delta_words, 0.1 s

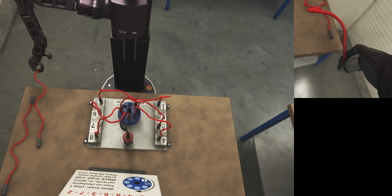R -543 1160 733, 9 99 8, -77 12 -63, 10, tips 12 28 106, 19 50 107, 2 51 109, -8 33 55, -18 33 50. Base. Camera 2069, 7 90 44, 100 -8 0

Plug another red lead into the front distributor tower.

R left 23 up 47 near 7 tipaway 3 tipleft 2 close 10t501522492i499490497m502487495l500500499 B500500500
